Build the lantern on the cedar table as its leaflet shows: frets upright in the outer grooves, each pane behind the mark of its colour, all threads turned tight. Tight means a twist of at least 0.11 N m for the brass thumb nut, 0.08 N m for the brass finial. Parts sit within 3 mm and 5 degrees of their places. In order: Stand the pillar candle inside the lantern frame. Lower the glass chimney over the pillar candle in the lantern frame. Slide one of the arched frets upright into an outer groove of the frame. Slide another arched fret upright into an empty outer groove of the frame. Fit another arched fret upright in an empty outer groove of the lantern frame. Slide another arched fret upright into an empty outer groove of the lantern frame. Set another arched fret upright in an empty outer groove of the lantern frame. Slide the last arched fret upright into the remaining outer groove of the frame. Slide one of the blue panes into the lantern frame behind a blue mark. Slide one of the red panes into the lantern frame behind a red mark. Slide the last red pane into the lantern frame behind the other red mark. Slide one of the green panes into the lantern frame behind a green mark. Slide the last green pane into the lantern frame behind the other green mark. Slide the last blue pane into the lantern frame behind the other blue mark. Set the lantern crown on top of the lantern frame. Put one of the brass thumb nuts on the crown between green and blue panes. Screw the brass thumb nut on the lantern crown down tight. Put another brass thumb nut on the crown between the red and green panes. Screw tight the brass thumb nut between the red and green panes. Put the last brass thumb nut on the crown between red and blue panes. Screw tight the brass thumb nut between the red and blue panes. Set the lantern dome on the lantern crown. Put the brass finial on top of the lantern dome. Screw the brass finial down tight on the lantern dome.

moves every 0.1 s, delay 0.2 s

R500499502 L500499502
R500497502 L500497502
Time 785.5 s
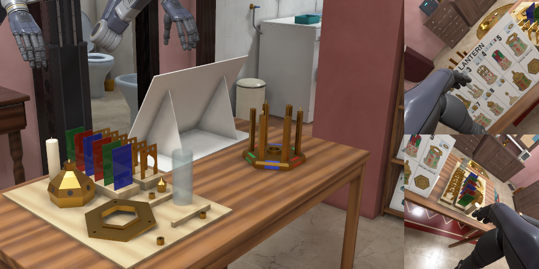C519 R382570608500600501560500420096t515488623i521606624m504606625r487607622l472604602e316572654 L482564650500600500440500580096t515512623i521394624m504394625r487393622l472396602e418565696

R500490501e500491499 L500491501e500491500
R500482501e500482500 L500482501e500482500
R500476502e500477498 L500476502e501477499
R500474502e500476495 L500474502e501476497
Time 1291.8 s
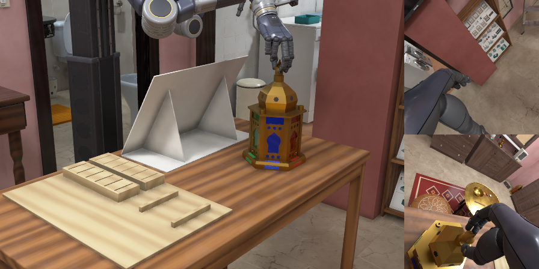C519 R556570589500600500557500418026t515526624i524567625m506568626r490540559l478541553e469538583 L551551766500600500415500447096t515512623i521394624m504394625r487393622l472396602e488558727

R499499500501444500500r500500502l500499504
R499499499501447500500r500500502
R499499499501449500500r500500502l501500502
R499499498501450500500r500500502
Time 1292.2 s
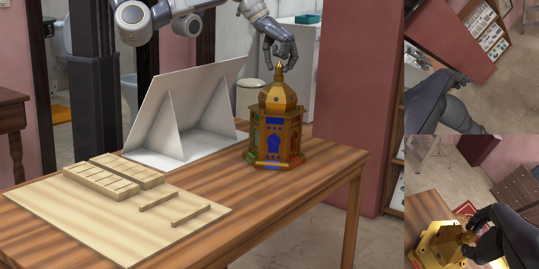C519 R555570589499600500599501487026t515526624i524568625m506568626r490540563l478539558e457539573 L551551766500600500415500447096t515512623i521394624m504394625r487393622l472396602e488558727

R500499498501450499500m501499499r500500502
R500498499501450500500
R500498500501451500500
R500498500501452500500
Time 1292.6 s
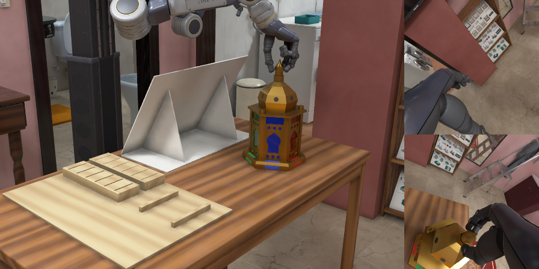C519 R555570589499600499581501558026t515526624i524568625m506568625r490540565l479539559e461532567 L551551766500600500415500447096t515512623i521394624m504394625r487393622l472396602e488558727

R499498500501453500500
R499498500501457500500
R499499500500465500500
R499499501500476499500
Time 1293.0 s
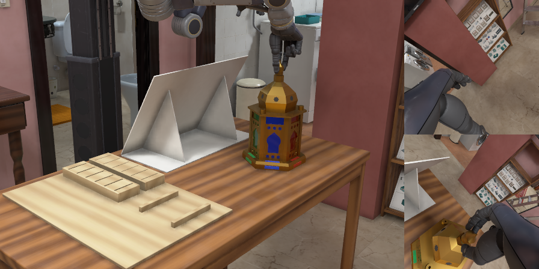C519 R556570589499600500526500597026t515526624i524568625m507567625r490540565l479539559e477519572 L551551766500600500415500447096t515512623i521394624m504394625r487393622l472396602e488559727

R498499500500488499500
hold
R497499499
Rr500500501
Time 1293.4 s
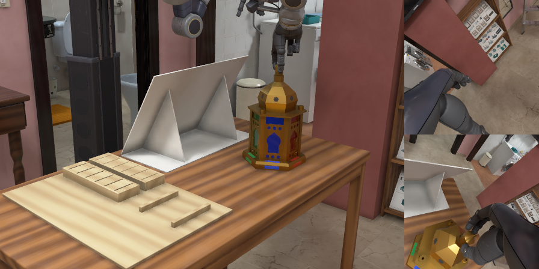C519 R556570589500600500503500600026t515526624i524568625m507567625r490540565l479539559e485513577 L551551766500600500415500447096t515512623i521394624m504394625r487393622l472396602e488559727

hold
Rt500505500i500495500m500496500
hold
Ri500495500m500496500
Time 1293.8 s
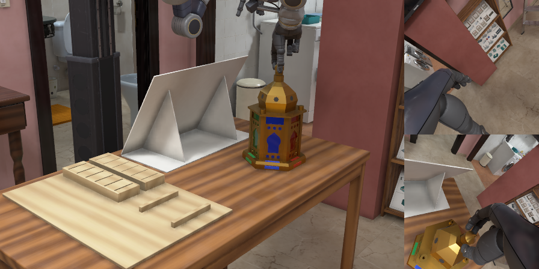C519 R556570589500600500504500600025t515527624i524567625m507567625r490540566l479539559e485513577 L551551766500600500415500447096t515512623i521394624m504394625r487393622l472396602e488558727

Rt500499500i500495500m500501500
Rt500504499i499498500m500499500
Rt500509498i499497499m499496499r500501498l500500498
Rt501510498r500500497
Rt501510498i499496499l501500497
R499500500500506500500i499495499m500496499r500500497
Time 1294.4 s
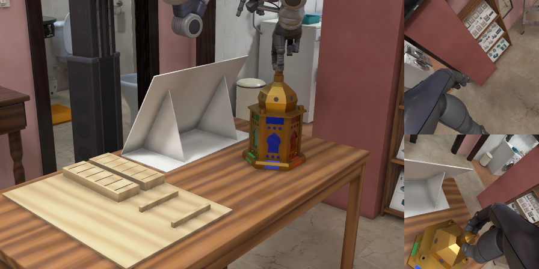C519 R556570589500600500504500600020t515529625i524563626m506565625r490540564l479539558e485513577 L551551766500600500415500447096t515512623i521394624m504394625r487393622l472396602e488558727

R499500500500520500500r500500497l501500498e479515482
R498500500499534500500r500500497l500500498
R497501499500543500500t500510497i499494498m500495498r500500497l500500498
R498500499500549499500t500512497m500494498l500500498
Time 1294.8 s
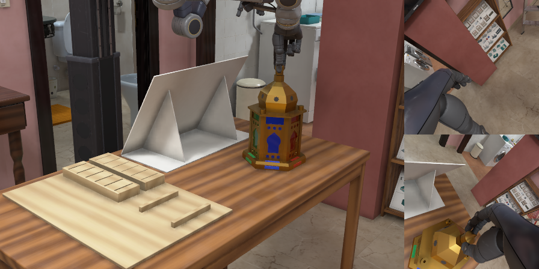C519 R556570589499600499531501595019t515530625i524563626m506565626r490540561l479539555e476519570 L551551766500600500415500447096t515512623i521394624m504394625r487393622l472396602e488559727

R498500500500551499500i499494498r500501497l500501498
R499500500501551499500i499493498l500501498e470532507
R499500500501550499500
R499500500500550500500r499501499l500501499
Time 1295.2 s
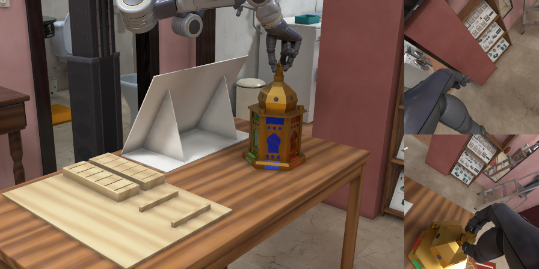C519 R556570589500600500587500549019t515530624i524563626m506565626r490540558l479540553e459533568 L551551766500600500415500447096t515512623i521394624m504394625r487393622l472396602e488559727

R499500500500550500500
R499500500500551500500
R499500499500552500500t502511497r500501499l500501499
R499499499499553500500
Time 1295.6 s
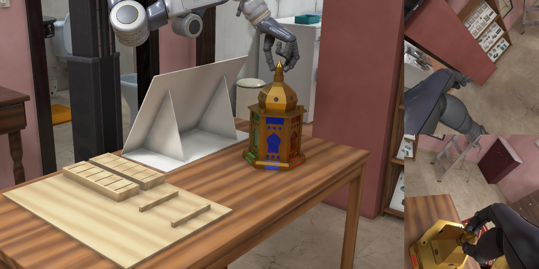C519 R556570589500600501597500477019t514530624i524563626m506565626r490541557l478541552e458541575 L551551766500600500415500447096t515512623i521394624m504394625r487393622l472396602e488559727

R498499499499554500500e534491522
R499500499499554500500
R499499499500554500500
R498499500500554500500
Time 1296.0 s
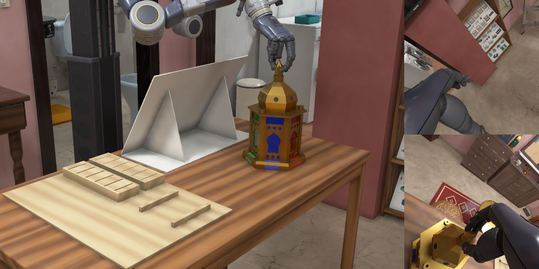C519 R556570589500600500551500414019t515530625i524563626m506564625r490542556l478542551e470539585 L551551766500600500415500447096t515512623i521394624m504394625r487393622l472396602e488558727

R498499499500552500500
R499499499500550500500e537467530
R499499499500545500500
R498499499500539500500
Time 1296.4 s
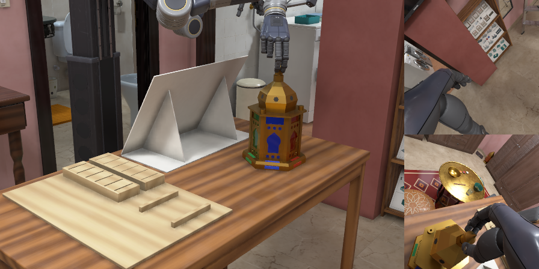C519 R556570589500600500475500403019t515530625i524563626m506564625r490542556l478542551e487528599 L551551766500600500415500447096t515512623i521394624m504394625r487393622l472396602e488559727

R497499500500527500500
R497499500500513500500
hold
hold
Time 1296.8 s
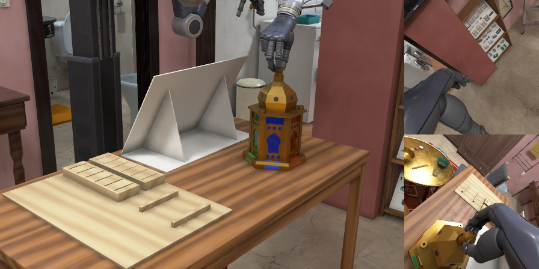C519 R556570589500600500438500421019t515530625i524563626m506564626r490542556l478542551e495516607 L551551766500600500415500447096t515512623i521394624m504394625r487393622l472396602e488559727

hold
R497499500500499500500t501506499i500497499m500497499
R498499500500497500500t500501500i500501500m500500501
R498499499500491500500t500498500i500502500m500502500
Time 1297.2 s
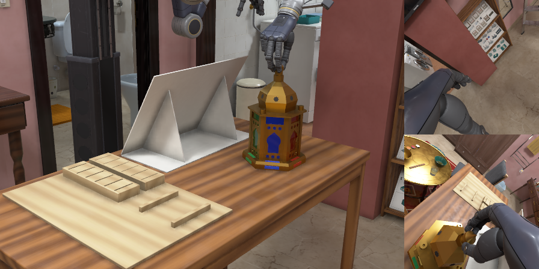C519 R556570589500600500439500421019t515530625i524563626m506564626r490542556l478542551e495516607 L551551766500600500415500447096t515512623i521394624m504394625r487393622l472396602e488559727

R498499499500484500500t500497500i500503500m500503500
R497499499500472500500t499496500i500503500m500503499
R497499500500461499500
R498500499500455499500t500499500m500501500r500499502l500499501e469531469
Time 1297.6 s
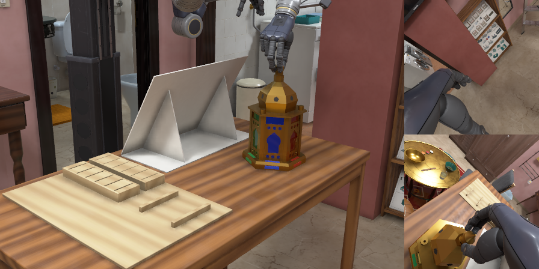C519 R556570589499600500461500408025t515526625i524566626m506567626r490542556l478542551e490524602 L551551766500600500415500447096t515512623i521394624m504394625r487393622l472396602e488559727

R498500499500449500500r500499506l501498505
R498500500500445500500m500499500r500500505l500498504
R498500501500443500500r500499503l501498506e459519469
R498499500500443500500r500500502
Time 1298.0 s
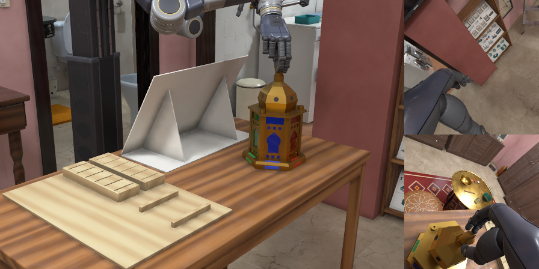C519 R556570589500600500534500406027t515525625i524568626m506568626r490541561l478540555e475537588 L551551766500600500415500447096t515512623i521394624m504394625r487393622l472396602e488559727

R498499500500443500500r500500503l501499504
R499500500500444500500r500501503
R499499499501446500500r500500502e480496477
R499499499501448500500r500500502
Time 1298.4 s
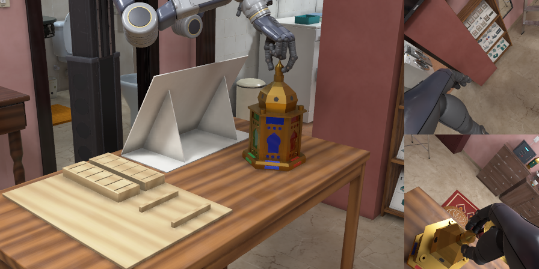C519 R556570589499600499593501464027t515525625i524568626m506568625r490541564l479539559e459542578 L551551766500600500415500447096t515512623i521394624m504394625r487393622l472396602e488558727

R499499498501450499500r500499501
R500499499501450500500
R500498499501450500500
R500498500501449500500
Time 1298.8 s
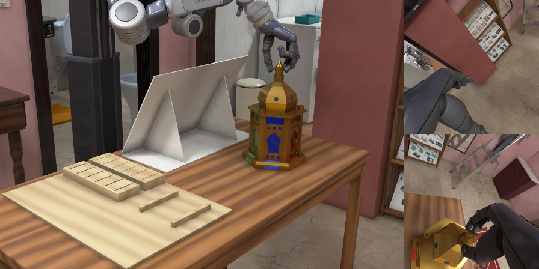C519 R556570589499600499592501539027t515525625i524568626m506568626r490540566l479539560e458536569 L551551766500600500415500447096t515512623i521394624m504394625r487393622l472396602e488559727

R500498499501450500500
R500498500501452500500
R499499500501456500500
R499499501501465500500
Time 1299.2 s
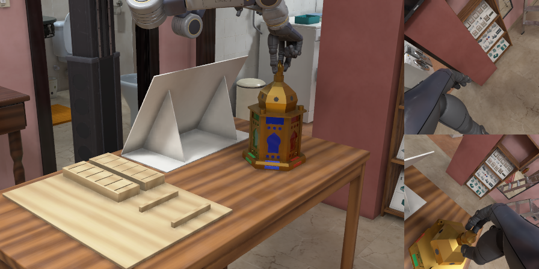C519 R556570589499600499542501591027t515525625i524568626m506568626r490540566l479539560e473524570 L551551766500600500415500447096t515512623i521394624m504394625r487393622l472396602e488559727

R498498501500475500500
R498498500500487500500
hold
hold
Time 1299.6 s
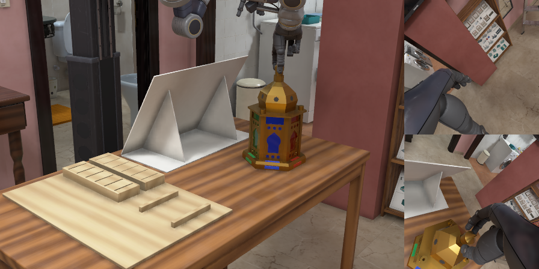C519 R556570589499600500504500600027t515525625i524568626m506567625r490540566l479539560e485513577 L551551766500600500415500447096t515512623i521394624m504394625r487393622l472396602e488559727

R497500499499500499500
hold
R498499500500500500500
hold
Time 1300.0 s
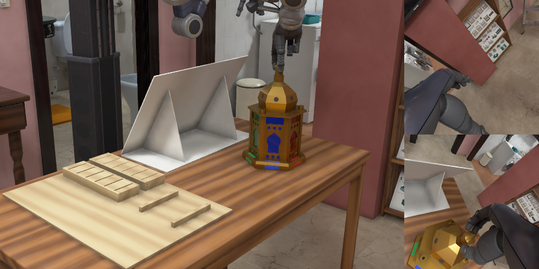C519 R556570589500600500504500600027t515525625i524568626m506567625r490540566l479539560e485514577 L551551766500600500415500447096t515512623i521394624m504394625r487393622l472396602e488559727

hold
hold
Rt500503500i500497500m500498500
Rt500507500i500493500m500495500
Rm500495500
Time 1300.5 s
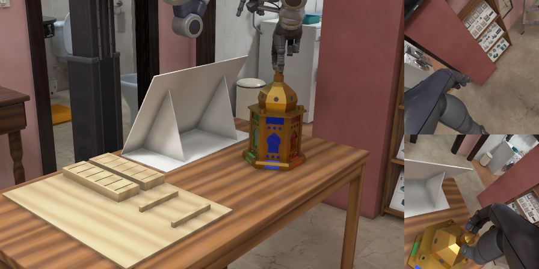C519 R556570589500600500504500600026t515526625i524567626m506567625r490540566l479539560e485513577 L551551766500600500415500447096t515512623i521394624m504394625r487393622l472396602e488559727

Rt500501500i500493500m500494500
Rt500508497i499495498m500496498
Rt501518494i498492497m499493496r500500498l500501498
Rt503528489i497489495m499490494r500500497l501500497
R498500499500511500500t503528490i498488496m499489495
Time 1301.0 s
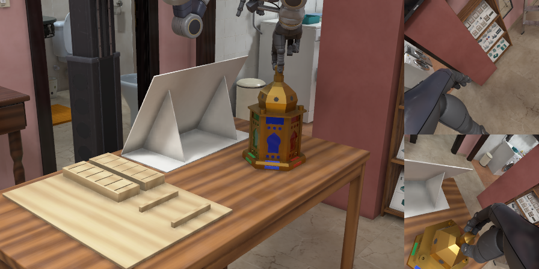C519 R556570589500600500504500600019t515529625i524562626m506563625r490540565l479539559e485513577 L551551766500600500415500447096t515512623i521394624m504394625r487393622l472396602e488559727

R498501500500526500500i498487495r500500497l501500497e472523480
R498502500500538500500r500500497
R498502499500546500500l500500497
R498501500500550499500r500500497l500500498
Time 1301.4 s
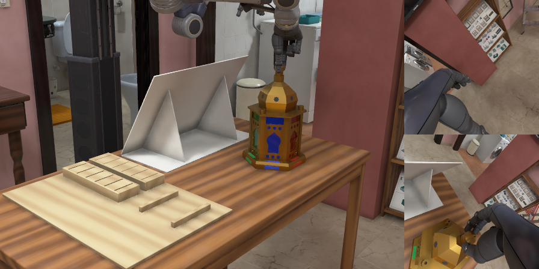C519 R556570589499600500536501593017t515530624i524562625m506563625r490540561l479539555e474522571 L551551766500600500415500447096t515512623i521394624m504394625r487393622l472396602e488558727

R498501500500550499500e463528495
R499501500500550499500m500488495r500501497l500501498
R499501500500549500500
R498501500500549500500
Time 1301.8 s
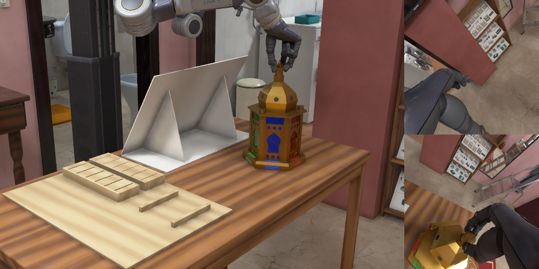C519 R556570589500600500590500544017t515531624i524562625m506564625r491540558l479539553e459534568 L551551766500600500415500447096t515512623i521394624m504394625r487393622l472396602e488559727

R498501500500550500500
R499501500500551500500r499501499l500501499
R499501500499553500500e521503520
R498500500499554500500
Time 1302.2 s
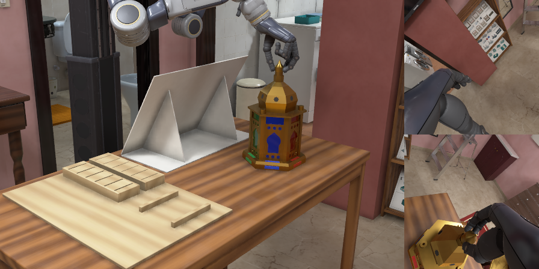C519 R556570589500600501596500472017t515531624i524562625m506564625r490541557l479540552e458541575 L551551766500600500415500447096t515512623i521394624m504394625r487393622l472396602e488559727

R499500499500554500500r500502499l500501499
R499500499500554500500e539485526
R498500500499554501500
R498500499500553500500
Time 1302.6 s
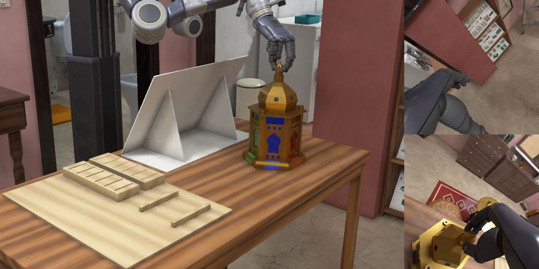C519 R556570589500600501546500411017t515531624i524562625m506564625r490543556l478542551e472538585 L551551766500600500415500447096t515512623i521394624m504394625r487393622l472396602e488559727

R498500499500551500500
R498500499500549500500
R498500499500543500500
R498499499500536500500
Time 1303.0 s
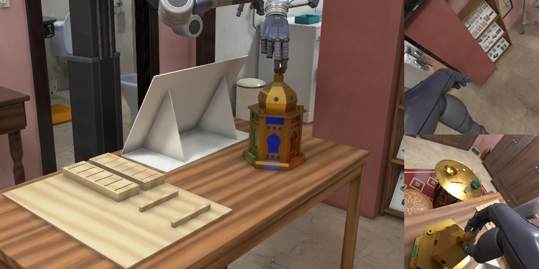C519 R556570589500600500470500404017t515531624i524562625m506564625r490543556l478542550e488527599 L551551766500600500415500447096t515512623i521394624m504394625r487393622l472396602e488559727

R497499500500523500500
R497499500500509500500
R496500500500502500500
Rt507525491
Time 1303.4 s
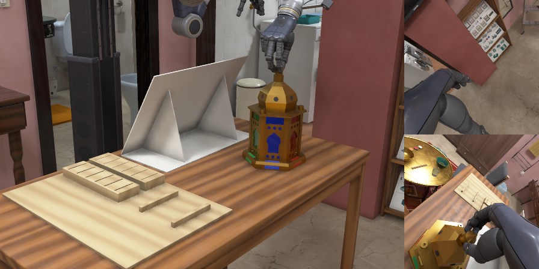C519 R556570589500600500439500421017t512531624i525562625m506564625r490543556l478542550e495516607 L551551766500600500415500447096t515512623i521394624m504394625r487393622l472396602e488559727

Rt507523492i497488496m500488495
R497499500t503511497i499495498m500495498
R497498499500499500500t499500500i500501500m500501500
R497498499500495500500t499498500i500502500m500502500
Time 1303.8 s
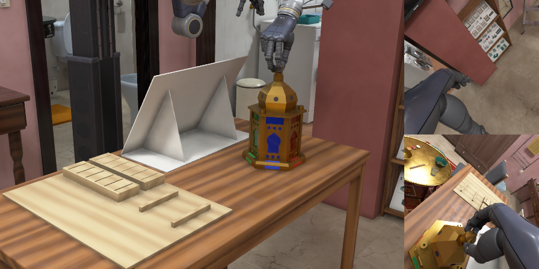C519 R556570589500600500439500421017t513531624i525562625m506565625r490543556l478542550e495516607 L551551766500600500415500447096t515512623i521394624m504394625r487393622l472396602e488559727

R497498499500491500500t500497500i500503500m500503500
R498499499500482500500t500497500i500503500m500503500
R498499499500472500500m500502500e482524479
R498500500500472500500m500499500r500499501l500500501
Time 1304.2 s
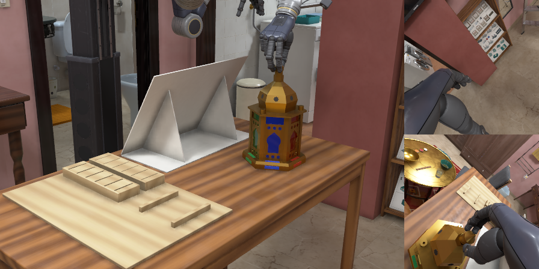C519 R556570589500600500451500413024t512527624i525565625m506568625r490543556l478542550e492522604 L551551766500600500415500447096t515512623i521394624m504394625r487393622l472396602e488558727

R498500500500478500500t501499500i499501500m500499500r500498504l500499503
R498500500500487500500t502500500l501497504
R498500500r500498506l500499504
Rt502500500r500500504l500499502
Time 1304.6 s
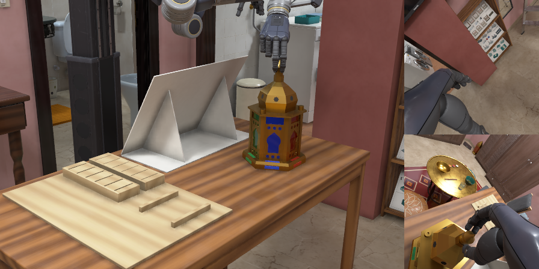C519 R556570589500600500482500402026t513526624i524567625m506568625r490541559l478540553e486529597 L551551766500600500415500447096t515512623i521394624m504394625r487393622l472396602e488559727

Rr500500503l500500502
Rt501502500i500499500m500498500r500500504l501499505
Rt500505500i500495500m500495500
Rt500505500m500495500l501500503
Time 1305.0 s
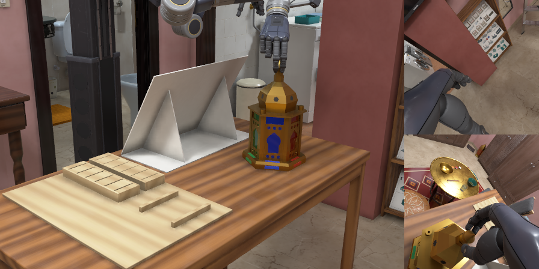C519 R556570589500600500483500401026t515526624i524567625m506567625r490541563l478539557e485529597 L551551766500600500415500447096t515512623i521394624m504394625r487393622l472396602e488559727

Rt500505500i500497500m500495500
Rt501506498i499497499m500497499
Rt502516495i498493498m500493497r500500497l500500498
Rt502522492i498489496m499491495
R499500499500509500500t502518494i499491497m499492496r500500497l501500497
R499501498500523499500i499490497m500491496r500500497l501501497
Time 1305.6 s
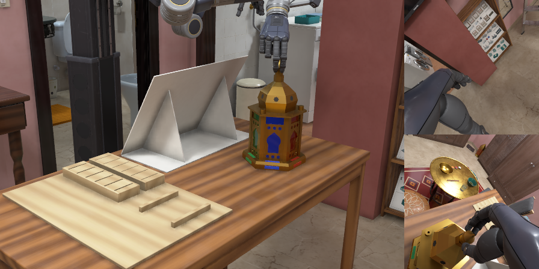C519 R556570589500600500483500402019t515530624i524564626m506563625r490541565l479539559e485529597 L551551766500600500415500447096t515512623i521394624m504394625r487393622l472396602e488559727

R499501499500531499500m500492497r500500497
R499500499500532500500t505518495r500500497l500500498
R498500500500523500500t507520494m499490497r500500497l500500498
Rt509523493i498491498m499489496l500500498
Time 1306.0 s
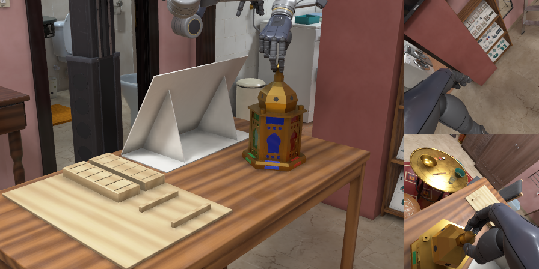C519 R556570589500600500451500413017t511530624i524562625m506563625r490540561l479540555e494519605 L551551766500600500415500447096t515512623i521394624m504394625r487393622l472396602e488559727

R497500500501502500500t510525491i497489496m500487494r500501497l500501498
Rt511524491i497488496l500501498
hold
R498500499t510522492i498489496m499488495
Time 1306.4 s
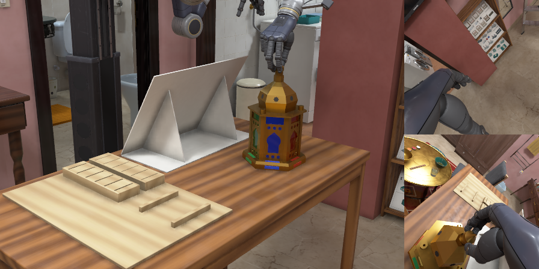C519 R556570589500600500439500421017t510531624i524563625m506564625r490541558l479540553e495516607 L551551766500600500415500447096t515512623i521394624m504394625r487393622l472396602e488559727

Rt504510497i499495498m499495498
R498499499500499500500t499500500i500501500m500501500l500500501
R498498499500494500500t500498500i500502500m500502500
R498498499500489500500t500497500i500503500m500503500
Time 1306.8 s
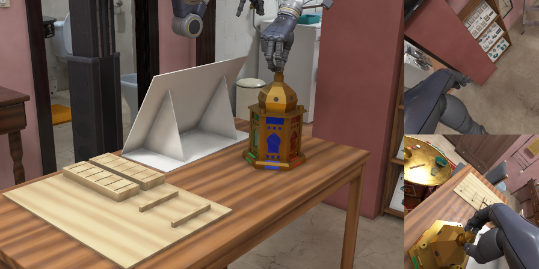C519 R556570589500600500439500421018t511531624i525563625m506564625r490541557l479541552e495516607 L551551766500600500415500447096t515512623i521394624m504394625r487393622l472396602e488559727

R498498499500478499500
R498499499500466499500m500502500
R497500500500463500500e475527474
R497500500500469500500t501499500i499501500r500500502l500499501
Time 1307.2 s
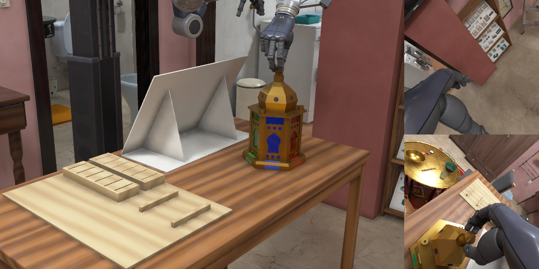C519 R556570589500600500461500408024t510527624i525566625m506567625r490541557l478541553e488527600 L551551766500600500415500447096t515512623i521394624m504394625r487393622l472396602e488559727

R498500500500480500500
R499500500500491500500t502499500r500499504l501499502
Rt503499500r500499504l501499504
R499499500r500499504
